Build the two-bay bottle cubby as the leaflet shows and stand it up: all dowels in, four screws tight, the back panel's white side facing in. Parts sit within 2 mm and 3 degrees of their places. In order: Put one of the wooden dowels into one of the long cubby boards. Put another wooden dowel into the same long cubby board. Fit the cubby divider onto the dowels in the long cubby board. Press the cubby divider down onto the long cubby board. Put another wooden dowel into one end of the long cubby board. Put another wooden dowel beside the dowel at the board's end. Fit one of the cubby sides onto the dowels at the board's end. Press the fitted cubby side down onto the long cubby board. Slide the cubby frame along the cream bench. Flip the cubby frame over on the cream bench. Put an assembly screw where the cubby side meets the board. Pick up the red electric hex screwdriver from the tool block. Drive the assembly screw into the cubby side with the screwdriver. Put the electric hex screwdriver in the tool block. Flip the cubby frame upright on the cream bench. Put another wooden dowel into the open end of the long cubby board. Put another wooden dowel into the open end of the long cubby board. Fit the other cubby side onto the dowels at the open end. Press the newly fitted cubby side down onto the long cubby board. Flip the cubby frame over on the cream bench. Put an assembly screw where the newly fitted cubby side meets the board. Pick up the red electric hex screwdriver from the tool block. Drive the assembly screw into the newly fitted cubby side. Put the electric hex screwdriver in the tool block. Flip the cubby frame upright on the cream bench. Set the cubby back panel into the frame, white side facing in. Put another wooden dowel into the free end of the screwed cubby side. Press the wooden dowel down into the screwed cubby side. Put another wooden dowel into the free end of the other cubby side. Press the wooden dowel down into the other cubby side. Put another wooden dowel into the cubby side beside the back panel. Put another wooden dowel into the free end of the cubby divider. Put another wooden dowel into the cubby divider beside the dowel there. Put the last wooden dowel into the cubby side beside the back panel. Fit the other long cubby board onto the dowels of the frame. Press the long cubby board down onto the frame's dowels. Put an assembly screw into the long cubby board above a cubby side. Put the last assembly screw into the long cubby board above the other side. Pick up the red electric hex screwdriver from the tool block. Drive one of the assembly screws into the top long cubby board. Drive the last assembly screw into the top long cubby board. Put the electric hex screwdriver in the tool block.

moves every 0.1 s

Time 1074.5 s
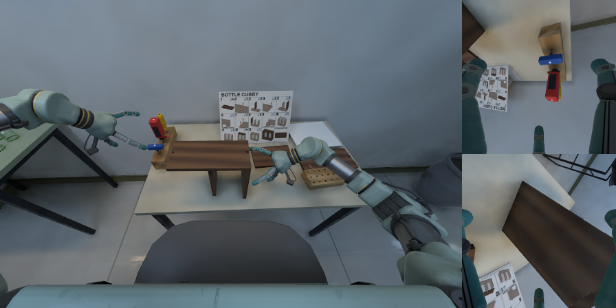C549 R529637349420559501441420500142t500399634i587550634m412551634e613600288 L404600369529583548410541482142t500589643i577456643m424456643e363539275 E500549

L525464505506490515500e510479514
L528466504506490515500e513478519
L531468504506489515500e517475524
L531471503506489515500e520478528
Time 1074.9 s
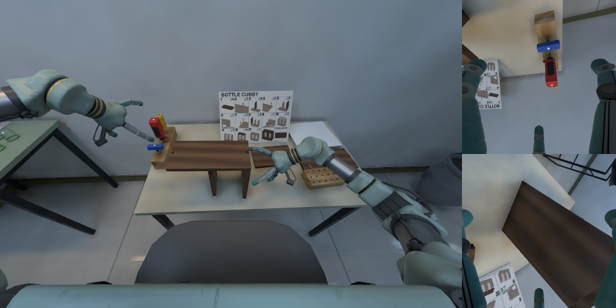C549 R529637350420559501441420500142t500399634i587550634m412551634e612600288 L412590371509583555407527474142t500589643i577456643m424456643e366533279 E500549

L525476504506489515500e521482529
L517482504505490514500e520486527
L509489502504492510500e514492519
hold
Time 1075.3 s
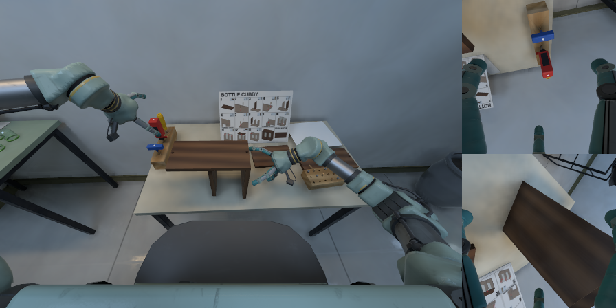C549 R529637349420559501441420500142t500399634i587550634m412551634e612600288 L417585372492580560407516466142t500589643i577456643m424456643e372527287 E500549

L501497499
hold
hold
hold
hold
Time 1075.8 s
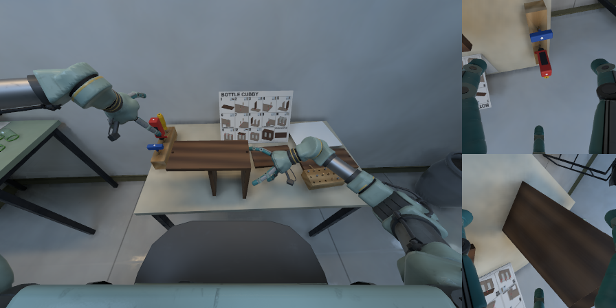C549 R529637349420559501441420500142t500399634i587550634m412551634e612600288 L417585372491579560408515465142t500589643i577456643m424456643e373527288 E500549

Le499510503
Le497520504
Le496528505
Le496531505
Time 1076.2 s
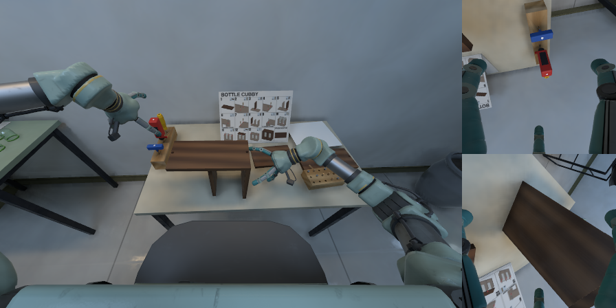C549 R529637349420559501441420500142t500399634i587550634m412551634e612600288 L417585372491580560408515465142t500589643i577456643m424456643e372531288 E500549

Le497531505
Le498531505
Le500531506
Le501530506
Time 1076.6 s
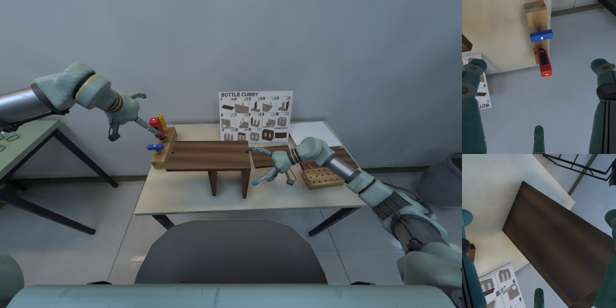C549 R529637349420559501441420500142t500399634i587550634m412551634e612600288 L417585372491580560408515465142t500589643i577456643m424456643e371541289 E500549

Le502528506
Le502528507
Re498500502 Le504529507
Le505529507
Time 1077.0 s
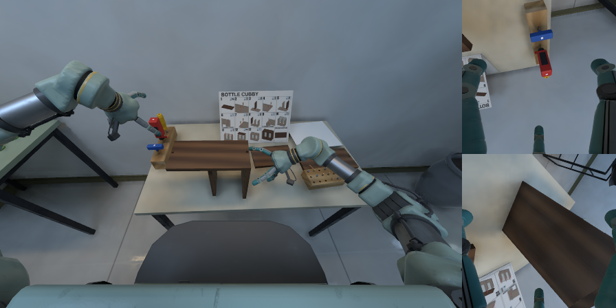C549 R529637349420559501441420500142t500399634i587550634m412551634e612600288 L417584372491580560407515465142t500589643i577456643m424456643e371550290 E500549

Le506529507
Le507530507
Le509530508
Le510530508
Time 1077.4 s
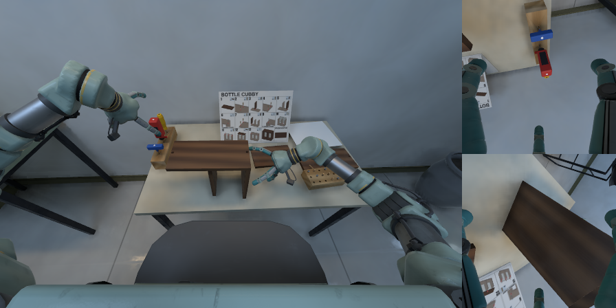C549 R529637349420559501441420500142t500399634i587550634m412551634e612600288 L417584372491580560407515465142t500589643i577456643m424456643e372559292 E500549

Le509525507
hold
hold
hold
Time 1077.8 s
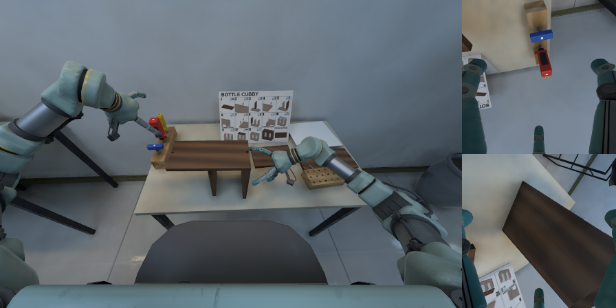C549 R529637349420559501441420500142t500399634i587550634m412551634e612600288 L417584372491580560408515465142t500589643i577456643m424456643e374564293 E500549

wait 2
Rt500501501i499500501m501499501
Rt500506505i495497505m505497505
Rt500512509i489494509m511494509
Rt500516511i486492511m514492511
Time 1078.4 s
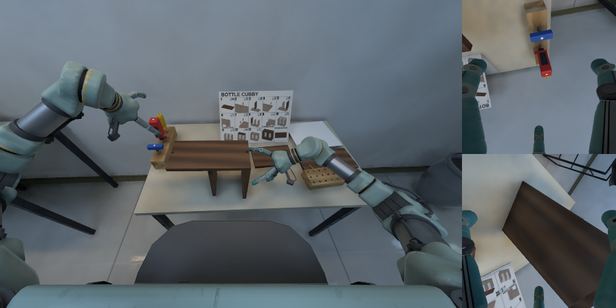C549 R529637349420559501441420500142t500405639i583548638m416548638e612600288 L417584372491580560408515465142t500589643i577456643m424456643e374564293 E500549

Rt500513508i488493508m513493508
Rm508495505
hold
hold
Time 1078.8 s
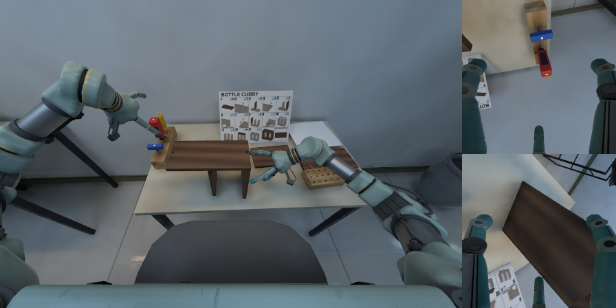C549 R529637349420559501441420500142t500418647i572542646m429541646e612600288 L417584372491580560408515465142t500589643i577456643m424456643e374564293 E500549

R501499499501499499500
R507499499505496497500
R514499499509493494500
R521498500513490491500
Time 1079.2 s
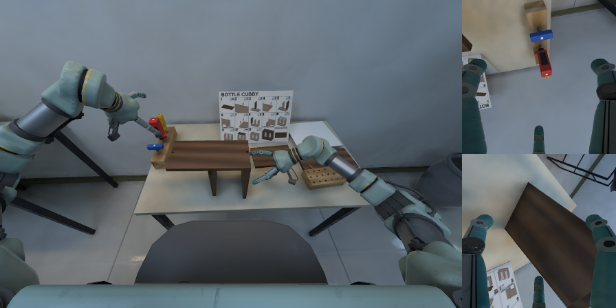C549 R532637349422562501438422493142t500418647i572541646m429541647e613598288 L417584372491580560408515465142t500589643i577456643m424456643e374564293 E500549

R526497500514488490500
R530496500515486489500
R533496500515485489500
R535495500515485488500
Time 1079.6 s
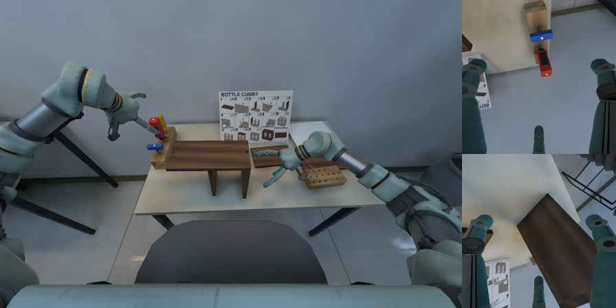C549 R541636350430571501432433472142t500418647i572541646m429541647e617593288 L417584372491580560408515465142t500589643i577456643m424456643e374564293 E500549

R537495500514484488500
R538494501514484488500
R539495501514483488500
R541494501513482488500
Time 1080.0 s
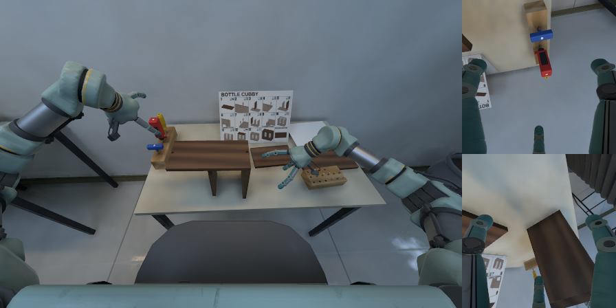C549 R553635350439580501431448450142t500418647i571541646m429541647e622586288 L417584372491580560408515465142t500589643i577456643m424456643e374564293 E500549

R542495501513482488500
R543494500512481488500
R543495500511481488500
R543495501511481488500
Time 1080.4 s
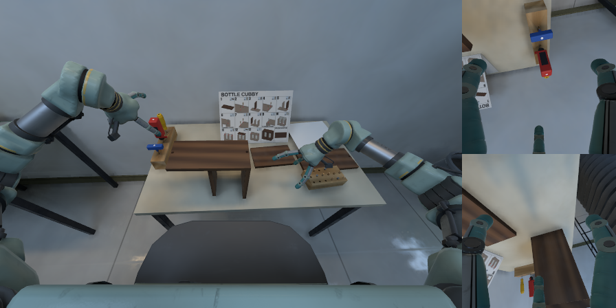C549 R567634350450587500437464431142t500418647i571541646m429541647e626579286 L417584372491580560408515465142t500589643i577456643m424456643e374564293 E500549

R543496501510481488500
R544496501510480488500
R544496501509480488500
R544497500508479487500
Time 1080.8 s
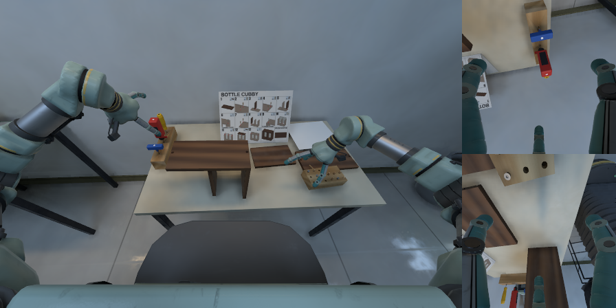C549 R581634351462592500450480416142t500418647i571541646m429541647e629573285 L417584372491580560408515465142t500589643i577456643m424456643e374564293 E500549

R543499500508479487500
R543500501507479488500
R543501501506479488500
R542503501505479488500
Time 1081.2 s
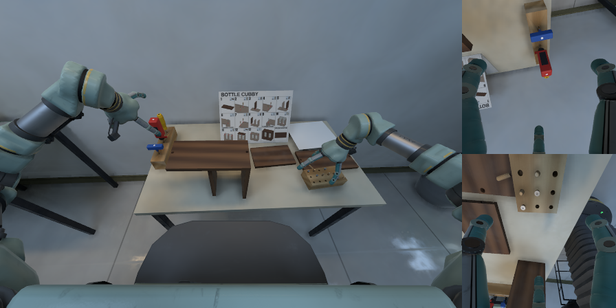C549 R595634351474597500469492405142t500418647i571541646m429541647e630569284 L417584372491580560408515465142t500589643i577456643m424456643e374564293 E500549

R541504500505479488500
R539507500504479488500
R537510500504479488500
R534515500503480488500
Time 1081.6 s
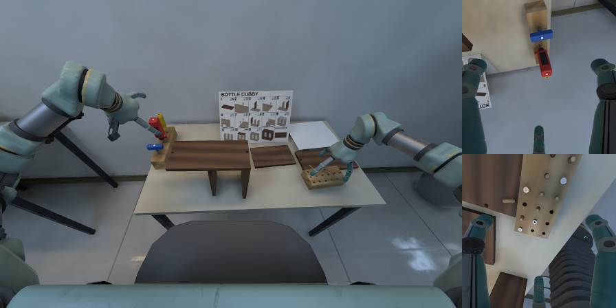C549 R608637352487599500491499400142t500418647i571541646m429541647e631567284 L417584372491580560408515465142t500589643i577456643m424456643e374564293 E500549

R532519500503480489500
R528523500502481490500
R523525500501483491500
R514519499
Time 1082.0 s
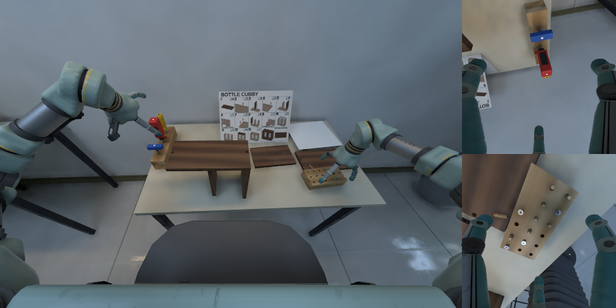C549 R617645352497600500511500401142t500418647i571541646m429541647e631568284 L417584372491580560408515465142t500589643i577456643m424456643e374564293 E500549

R507511499500494496500
hold
hold
hold
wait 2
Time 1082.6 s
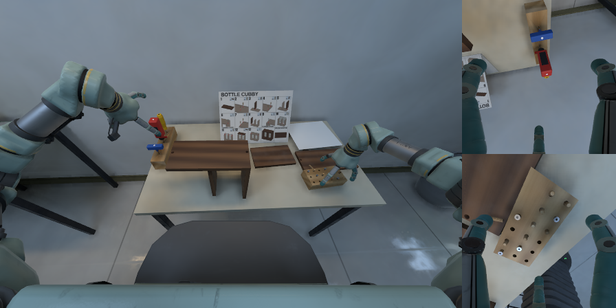C549 R618647352500600500514500401142t500418647i571541646m429541647e630569285 L417584372491580560408515465142t500589643i577456643m424456643e374564293 E500549

hold
R499498500
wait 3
R499507499
R499515499
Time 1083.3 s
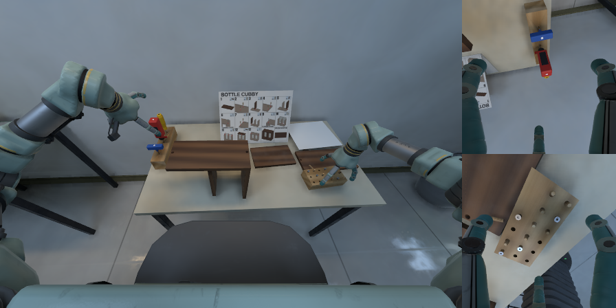C549 R618647352500600500514500401142t500418647i571541646m429541647e630569285 L417584372491580560408515465142t500589643i577456643m424456643e374564293 E500549

R499522499
R499524499501500500500
R499524499
R500522499
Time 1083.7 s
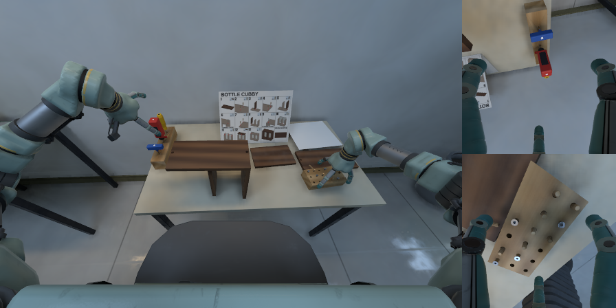C549 R618655352500600500514500401142t500418647i571541646m429541647e628573286 L417584372491580560408515465142t500589643i577456643m424456643e374564293 E500549

R499515498
hold
hold
Rt500504500i495497501m504498500
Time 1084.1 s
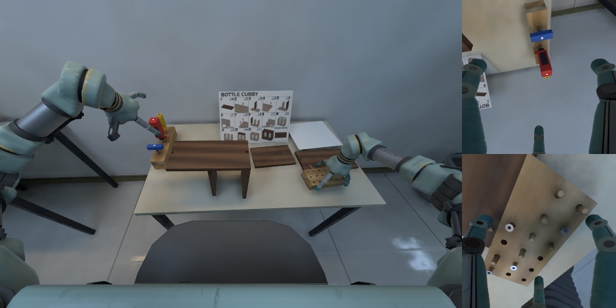C549 R617659352500600500514500401142t500418647i571541646m429541647e627575286 L417584372491580560408515465142t500589643i577456643m424456643e374564293 E500549

Rt500503501i495497502m504498501
Rt500507503i489494504m510495504
Rt500501500i499499500m501500500
Rt500505501i494496502m506496502
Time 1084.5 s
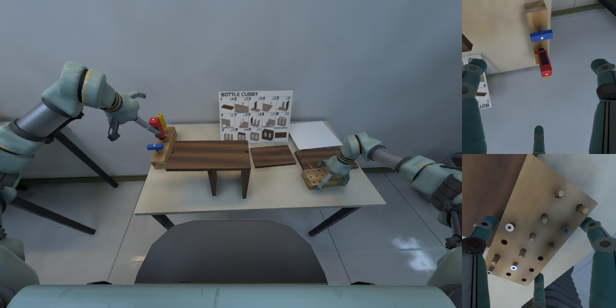C549 R617659352500600501514501401133t500424649i563537649m436537649e628575286 L417584372491580560408515465142t500589643i577456643m424456643e374564293 E500549

Rt500509501i488493502m512493502
Rt500499499i502501499m498501499
Rt500503500i496498500m503498500
Rt500495498i505503497m495503497
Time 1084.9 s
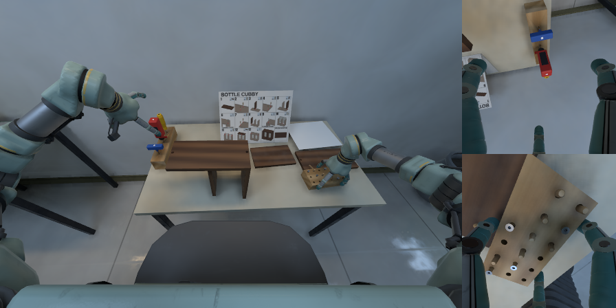C549 R617659352500600501514501401127t500426648i560535649m439535649e628575286 L417584372491580560408515465142t500589643i577456643m424456643e374564293 E500549

hold
Ri502501498m498501498
Rt500507500i498499500m501499500
Rt500514501i490494502m510494502
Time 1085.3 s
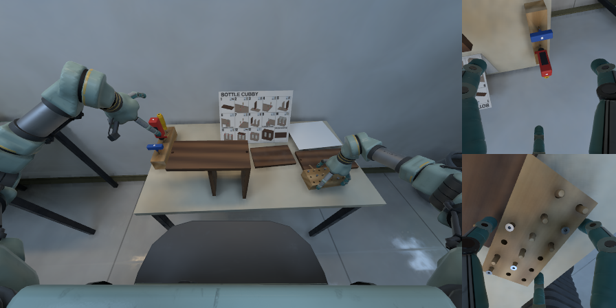C549 R617659352500600501514501401128t500425647i561535647m438536647e628575286 L417584372491580560408515465142t500589643i577456643m424456643e374564293 E500549

Rt500505500i499499500m501499500
R500499499t500505501i494496501m506497501
Rt500511501i489492501m511493501
Rt500515501i484490501m515490501
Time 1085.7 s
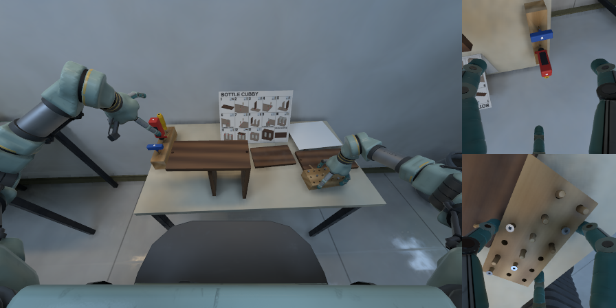C549 R617659352500600501514501401116t500431647i555533648m445533648e628575286 L417584372491580560408515465142t500589643i577456643m424456643e374564293 E500549

Ri487490501m512491501
Rt500518501i489488500m510489500
R499498497i493488500m507489500
R499498495500501500500t500515501i495488500m505489500
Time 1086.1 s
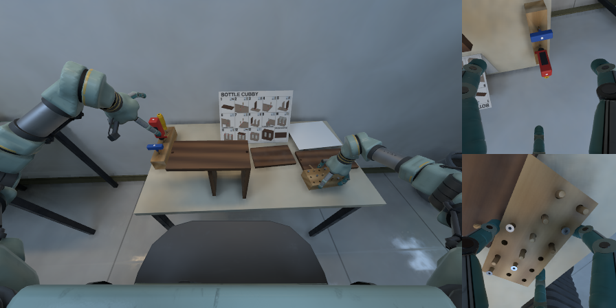C549 R617659352500600501514501401108t500431647i549532649m450532649e628575286 L417584372491580560408515465142t500589643i577456643m424456643e374564293 E500549

R498498491500502500500t500512501i501491500m499492500
R496498487t500509501i505493499m495494499
R495498483500503500500t500508501i506497499m493497499
R494498480500503500500t500507501i506498499m493498499
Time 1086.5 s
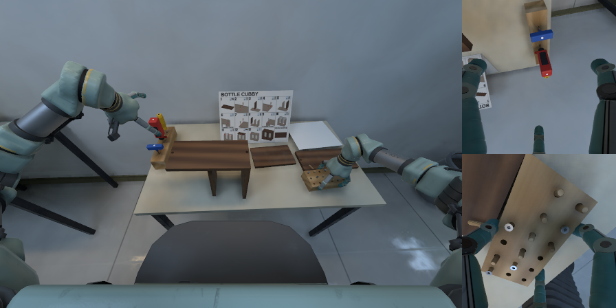C549 R617659349500600500512500401112t500429646i552531648m448532648e629575283 L417584372491580560408515465142t500589643i577456643m424456643e374564293 E500549

R495498479500504500500t500506501i505500499m494499499
R495499479t500505501i504500499m495499499
R495499480500503500500m496500499
R495499482500503500500t500504501i503500500
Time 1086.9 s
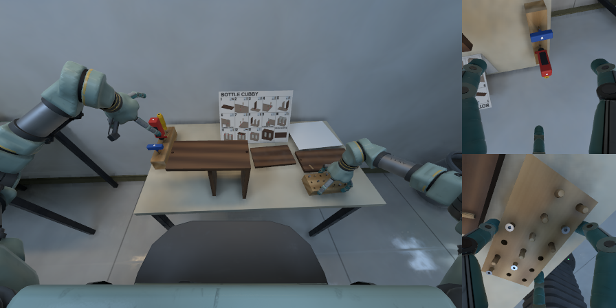C549 R615659343500600500509500400118t500430646i556533647m443533647e632574279 L417584372491580560408515465142t500589643i577456643m424456643e374564293 E500549

R496498485
R497498489500502500500t500508501i497497501m503496501
R498498493t500512501i490493501m509493501
Rt500517502i483489501m515489502
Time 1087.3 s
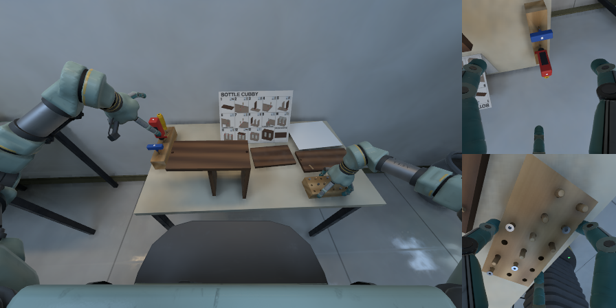C549 R614659340500600500506500400117t500431647i556532647m443533647e633573276 L417584372491580560408515465142t500589643i577456643m424456643e374564293 E500549

Rt500518501m516488501
Rt500516501i491491500m510489501
Rt500512501i501494500m501492500
Rt500509501i506496500m495493500
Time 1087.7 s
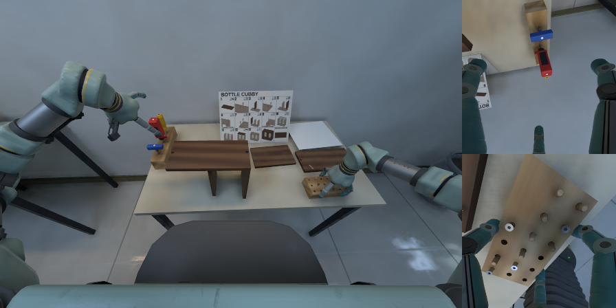C549 R614659339500600500506500400109t500430646i549531648m450532648e634573276 L417584372491580560408515465142t500589643i577456643m424456643e374564293 E500549

Rt500506501i504499500m497498500
Rt500503501i501499500m500499500
Rt500500501i498500500m501500500
Rt500499500i499500500m499501500
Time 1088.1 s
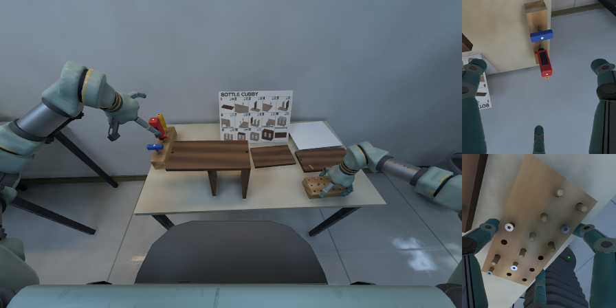C549 R614659339500600500506500400112t500429646i551532648m449533648e634573276 L417584372491580560408515465142t500589643i577456643m424456643e374564293 E500549

Rt500498500i501501500m497501500
Rt500497499i503502500m496502500
Rt500491500i514507500m488505500
Rt500494500i514506499m488504499
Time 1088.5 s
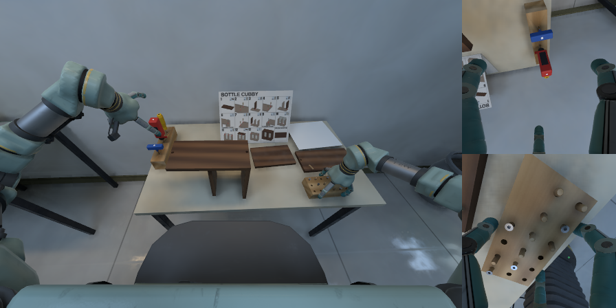C549 R614659339500600500506500400122t500424646i555535648m444536648e634573276 L417584372491580560408515465142t500589643i577456643m424456643e374564293 E500549

Rt500498501
Ri505501499m495501499
Rt500502500
hold
hold
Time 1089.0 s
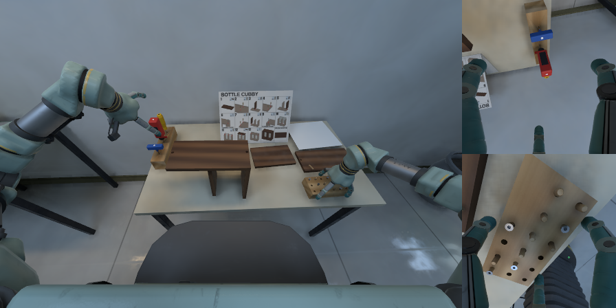C549 R614659339500600500506500400138t500423646i566539647m434538647e634573276 L417584372491580560408515465142t500589643i577456643m424456643e374564293 E500549

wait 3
R500486499
R500473499t500505500i498498499m502498499
R500461499t500513500i491494499m509494499
R499458498i491494499m509495499
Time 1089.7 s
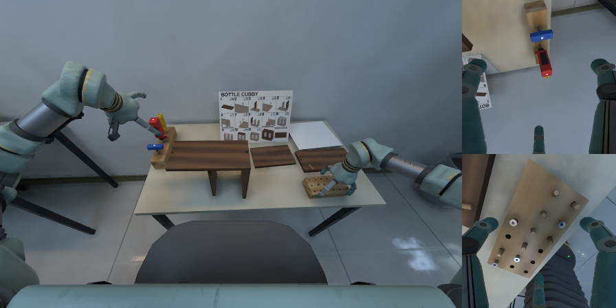C549 R614653339500600500506500400129t500428647i563536647m437536647e635571275 L417584372491580560408515465142t500589643i577456643m424456643e374564293 E500549

R498459499t500509500i490494500m510494500
R496463500t500505500i489494500m511494500
R489473505t500504500i489494500m511494500
R482484509t500505500i489494500m511494500
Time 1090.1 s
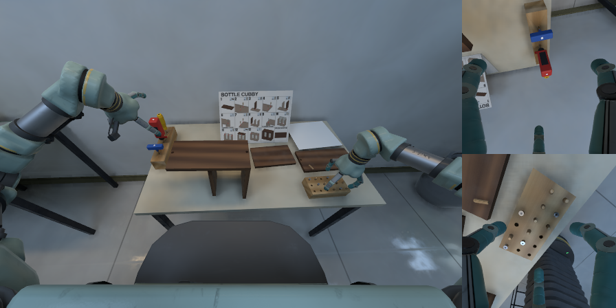C549 R613641340500600501506501400102t500438647i550529646m450529646e636566275 L417584372491579560408515465142t500589643i577456643m424456643e374564293 E500549

R475495512t500507500i489494500m511494500
R472503514500499500500t500508500i489494498m511494498
R472509514t500509500i489494494m511494494
R472512514t500509500i490494490m510494490
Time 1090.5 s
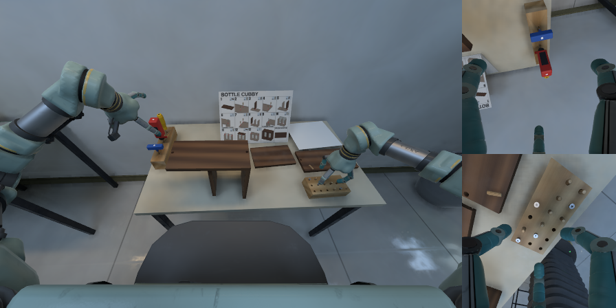C549 R605641344500600500507500400076t500447647i537521644m463521644e633567280 L417584372491580560408515465142t500589643i577456643m424456643e374564293 E500549

R473515513t500508500i489494488m511494488
R475517513t500512494i491495492m509494492
R479519511t500512490i491495496m509495496
R483520508t500511488i492495499m508495499
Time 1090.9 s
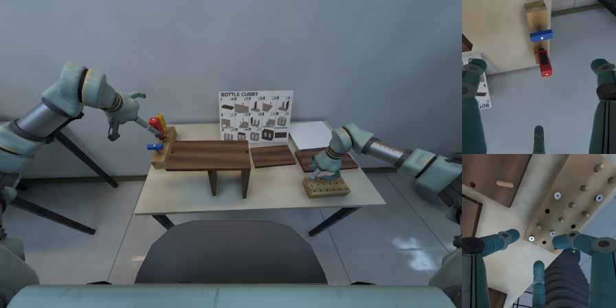C549 R598647349500600500507500400048t500461641i525514633m475514633e628571287 L417584372491580560408515465142t500589643i577456643m424456643e374564293 E500549

R489515504t500511491i495497499m505497499
Rt500509495i495497499m505497499
Rt500508498i495497500m505497500
Rt500506500i496498500m504498500
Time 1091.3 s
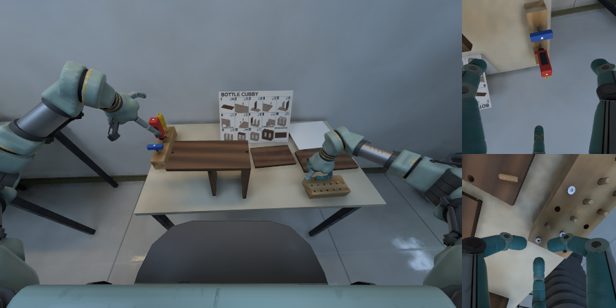C549 R595651350500600500507500400029t500473633i518510632m482510632e626574288 L417584372491580560408515465142t500589643i577456643m424456643e374564293 E500549

Rt500505500
Rt500507500
R500498499500499500500
Rt500500499i498499499m502499499
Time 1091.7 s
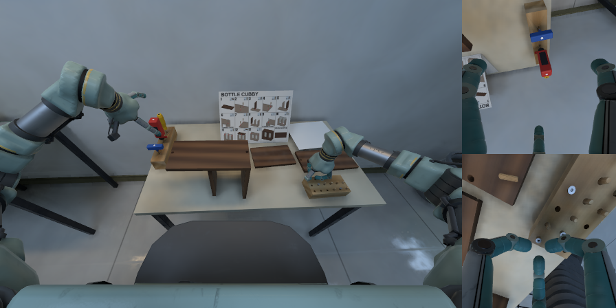C549 R595651350500600500507500400021t500481633i516509633m484509633e626574289 L417584372491580560408515465142t500589643i577456643m424456643e374564293 E500549

Rt500501500i500499500m500499500
R500499499t500501500m499500500
Ri501500500m499500500
hold
hold
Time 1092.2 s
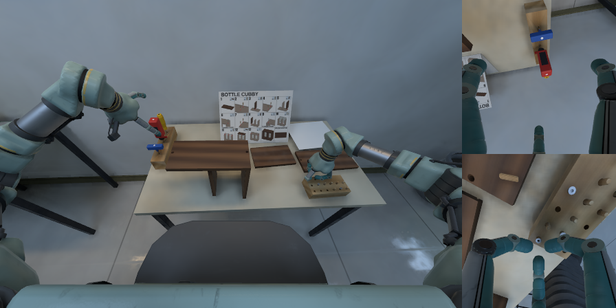C549 R595651350500600500508500400020t500482633i516508632m484509632e626574289 L417584372491580560408515465142t500589643i577456643m424456643e374564293 E500549

R500506500
R500514500
R500521500
R500521499
